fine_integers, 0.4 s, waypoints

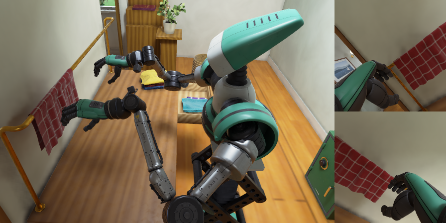R 541 -153 1240, 56 -2 -83, 83 -4 56, 47, tips 15 16 124, 21 78 125, 4 78 125, -12 79 121, -28 80 109. L 556 155 1236, 59 -3 -81, -81 5 -59, 47, tips 15 -16 125, 21 -78 126, 4 -78 126, -13 -79 122, -27 -80 109. Base. Camera 262 763 1737, 0 -81 -59, -100 -2 2
54131,-15299,124025,19239,18316,5680,4663,1503,1604,12420,2089,7780,12498,391,7756,12507,-1236,7872,12134,-2786,8031,10889,55551,15541,123579,-18148,19160,-6155,4731,1488,-1554,12455,2120,-7797,12596,392,-7773,12566,-1253,-7874,12185,-2750,-8010,10878,0,0,0

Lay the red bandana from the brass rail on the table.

62456,-17404,128464,20833,20247,3071,4721,1518,1643,12420,2086,7822,12500,394,7784,12503,-1234,7926,12136,-2787,8064,10887,63915,11686,128387,-17253,17877,-7417,4799,1499,-1487,12455,2117,-7839,12597,396,-7803,12562,-1250,-7927,12187,-2745,-8045,10875,-2,-1,1
